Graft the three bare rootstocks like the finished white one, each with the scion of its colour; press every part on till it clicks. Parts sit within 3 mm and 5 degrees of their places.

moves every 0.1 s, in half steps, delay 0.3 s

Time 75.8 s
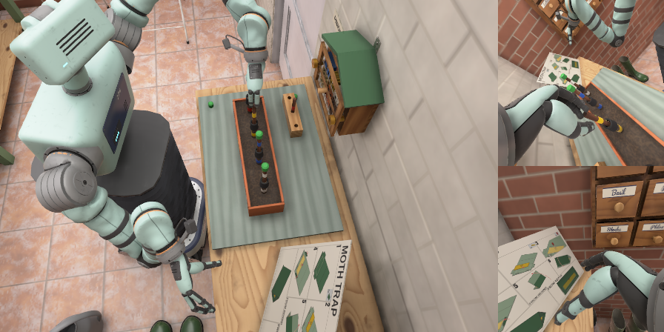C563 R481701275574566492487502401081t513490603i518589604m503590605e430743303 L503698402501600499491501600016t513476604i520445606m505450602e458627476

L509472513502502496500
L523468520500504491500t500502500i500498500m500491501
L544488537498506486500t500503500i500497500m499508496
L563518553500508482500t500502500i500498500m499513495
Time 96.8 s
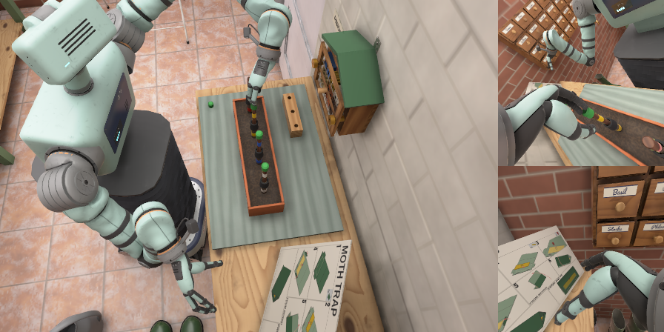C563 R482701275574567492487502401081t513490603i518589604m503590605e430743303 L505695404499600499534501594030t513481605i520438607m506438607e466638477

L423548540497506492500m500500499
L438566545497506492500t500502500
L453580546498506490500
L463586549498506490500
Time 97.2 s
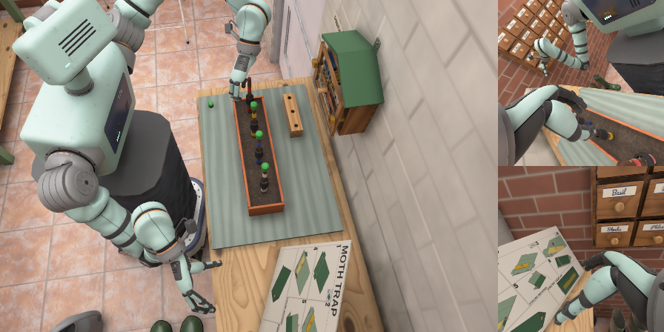C563 R481701275574566492487502401081t513490603i518589604m503590605e431743304 L491696408506600499537499593034t513483605i520437606m506437606e457636486

L467586550497506492500
L467584550497506492500
L464582551500506491500
L459580553500506491500e475528528
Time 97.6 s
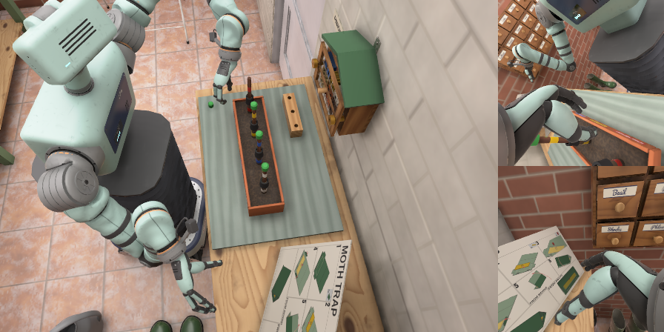C563 R481701275574566492487502401081t513490603i518589604m503590605e431743304 L480713419513599496541498591036t513485605i520436606m506436605e450642498

L454578553498506490500e466532533
L451572550498506490500e465536532
L450562547499504493500e462534528
L460546536501502494500e471524519
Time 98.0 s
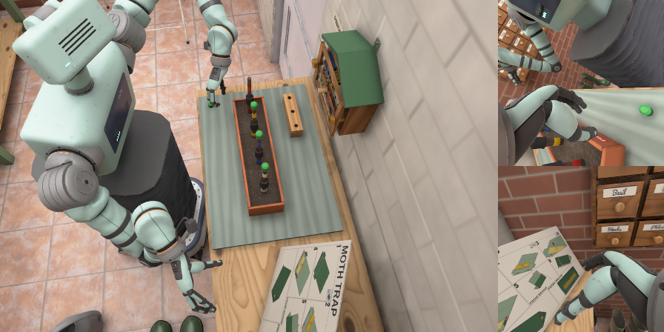C563 R481701275574566492487502401081t513490603i518589604m503590605e430743303 L473732430519598493545497589036t513485605i520436606m506436605e445650505

L475534519500502496500e488518510
L489518508
L496506503
hold
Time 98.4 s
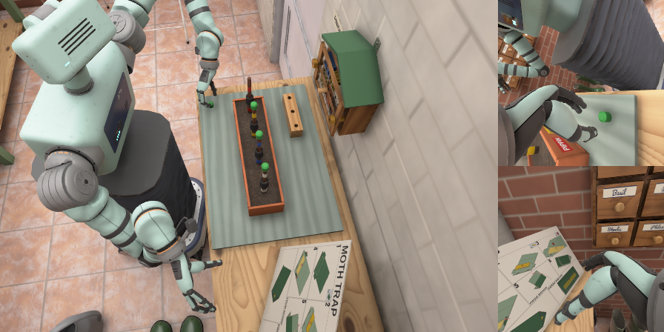C563 R481701275574566492487502401081t513490603i518589604m503590605e430743303 L463747440526596491548496588036t513485605i520436606m506436605e436657512

hold
hold
hold
L499506497t500499500i500501500m500501500
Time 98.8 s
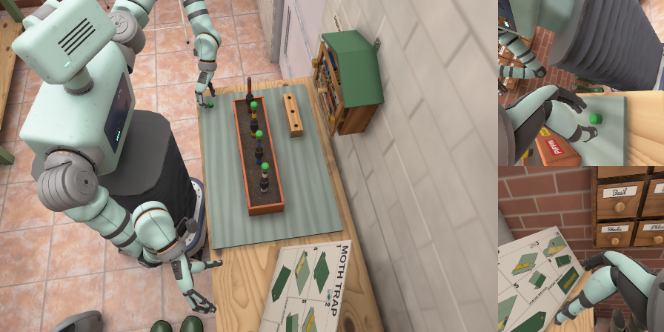C563 R481701275574566492487502401081t513490603i518589604m503590605e430743303 L462750442526596491548496588036t513485605i520436606m506436605e436659512

L499514497t500497500i500503500m500503500
L496516498t500495500m500502500
L496514498t500498500m500502500
L498512499t500497500i500502500
L498510499t500494499i500504499m500504499
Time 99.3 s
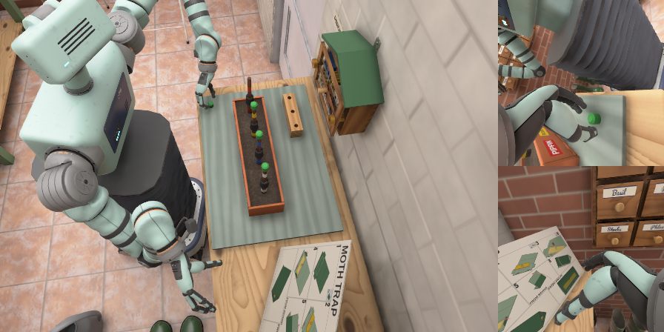C563 R481701275574566492487502401081t513490603i518589604m503590605e430743303 L462751441526596491548496588034t513484605i520437606m506437605e438659512

L498504499t500498500i500501500m500501500
Lt499500500m500501500
Lt500502500i500499500
Lt500496500i500505500m500504500
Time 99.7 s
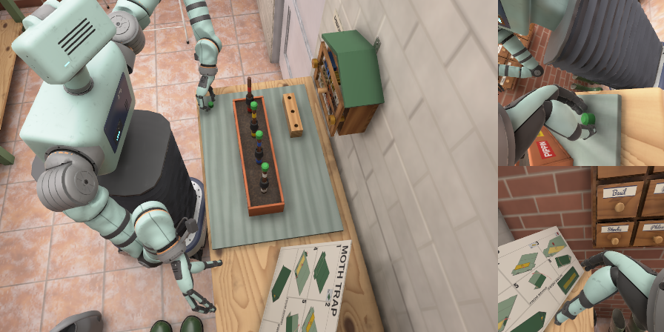C563 R481701275574566492487502401081t513490603i518589604m503590605e430743303 L462755441526596491548496588028t513480605i520440605m506440605e440661511

Lm500505500
hold
Lt500496500i500505500m500505500
Lt500496500i500505500m500505500
Lt500496500i500505500m500505500
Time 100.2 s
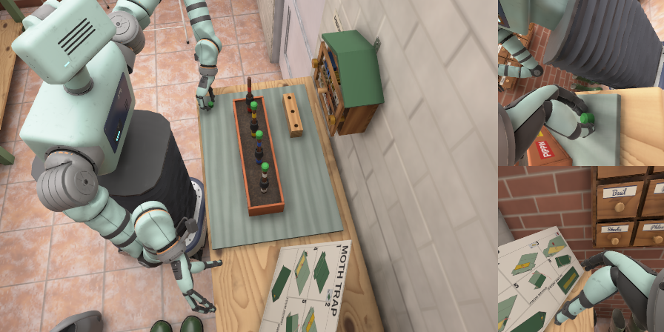C563 R481701275574566492487502401081t513490603i518589604m503590605e430743303 L462755441526596491548496588021t513477604i520444605m506443605e440661511

Lt500499500i500501500m500501500
Lt500494498i500502499m500502499
Lt501490497i499503499m499503498
Lt501488496i499505498m499505497
